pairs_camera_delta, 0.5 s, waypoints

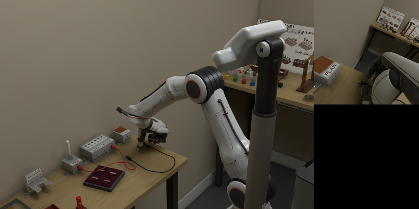R -46 183 1814, -17 79 59, 64 -37 68, 11, tips 24 43 155, 25 90 157, 9 61 105, -14 57 94, -30 55 85. Camera 1006, -3 -89 -46

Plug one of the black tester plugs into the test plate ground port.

position x=+0 y=+17 z=+7 rotation rx=-0.1 ry=-1.6 rz=-1.0 grip=-1 thumb thumb_x=+0 thumb_y=+0 thumb_z=+0 index index_x=+0 index_y=+0 index_z=-1 middle middle_x=+0 middle_y=+0 middle_z=+0 little little_x=+0 little_y=+0 little_z=+0
